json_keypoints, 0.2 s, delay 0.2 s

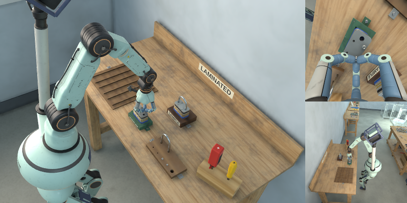R 378 76 80, 0 0 -100, 97 23 0, 3, tips 0 -10 132, 8 5 132, -8 5 131. Base. Camera -16 -995 1317, 26 65 -71, 94 -33 5
{"arm": {"points": [377.9, 76.3, 200.3, 366.5, 73.6, 80.3, 389.2, 79.1, 80.3], "thumb": [0.0, -10.1, 132.0], "index": [8.2, 5.2, 131.6], "middle": [-7.9, 4.8, 131.3]}, "base": [0.0, 0.0, 0.000]}

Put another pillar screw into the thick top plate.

{"arm": {"points": [377.8, 76.3, 197.4, 368.1, 74.0, 77.4, 387.6, 78.7, 77.4], "thumb": [0.0, -6.9, 129.9], "index": [3.3, 2.8, 128.3], "middle": [-3.1, 2.0, 128.3]}, "base": [0.1, 0.0, 0.000]}
